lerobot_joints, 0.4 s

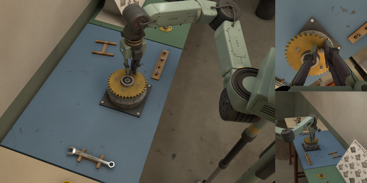R joints 66 101 -75 117 -73 98 90, 639 -42 109, 0 0 -100, -59 -81 0, 17. Torso joints 619. Base. Camera 337 621 903, 23 -57 -79, -89 -46 8
{"j1.pos": 66.1, "j2.pos": 101.3, "j3.pos": -75.3, "j4.pos": 116.7, "j5.pos": -73.0, "j6.pos": 97.6, "j7.pos": 89.5, "grip.pos": 15, "t1.pos": 618.6, "forward.pos": 0.0, "left.pos": 0.0, "turn_left.pos": 0.0}

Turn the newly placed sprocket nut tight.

{"j1.pos": 67.5, "j2.pos": 104.6, "j3.pos": -77.1, "j4.pos": 117.2, "j5.pos": -71.0, "j6.pos": 94.3, "j7.pos": 117.6, "grip.pos": 7, "t1.pos": 618.3, "forward.pos": 0.1, "left.pos": 0.0, "turn_left.pos": 0.0}
